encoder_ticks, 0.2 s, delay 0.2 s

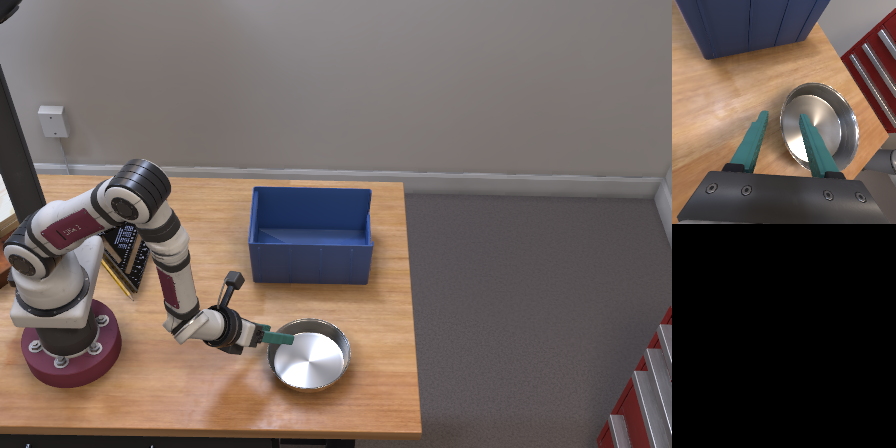R joints 21 40 138 107 49 -34, 370 8 45, 55 41 -73, 79 -55 28, 45. Camera 441 -859 1316, 2 67 -74, 100 0 3
2290,2501,3621,3265,2606,1659,45

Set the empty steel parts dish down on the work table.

2380,2301,3686,3032,2567,1873,45
